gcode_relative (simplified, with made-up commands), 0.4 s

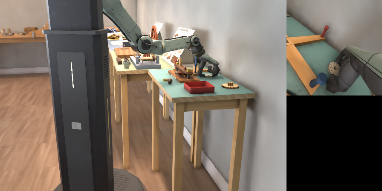R 561 -536 798, 0 0 -100, 41 -91 0, 28, tips 22 24 129, 22 89 130, 8 54 76, -13 52 68. Base. Camera -1243 -601 1216, 92 25 -29, 26 -97 -1

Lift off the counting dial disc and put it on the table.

G91 G1 X0.0 Y0.0 Z0.0 A0.0 B0.0 C0.0 S29.3
M100 (thumb) -0.1 -3.9 0.2
M100 (index) -0.6 4.1 0.4
